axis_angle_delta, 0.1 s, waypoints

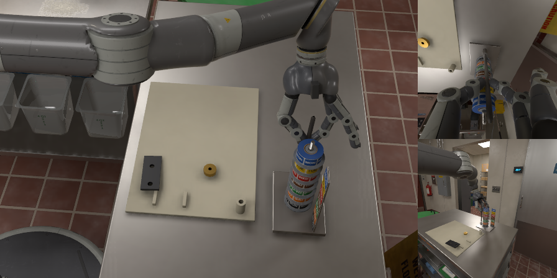R 755 -267 183, -8 -34 -94, 92 -39 7, 5, tips 0 -15 175, 30 102 174, 0 13 178, -30 95 177. Base. Camera 233 -884 1137, 26 57 -78, 91 -41 1

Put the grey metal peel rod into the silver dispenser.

position: -0.2 0.1 -1.1; rotation: 0.07 -0.12 -0.99 0.5; gripper: 0.0; thumb: 0.0 0.7 -0.3; index: 0.0 0.5 -0.4; middle: 0.0 -1.1 -0.5
base: 0.0 0.0 0.0
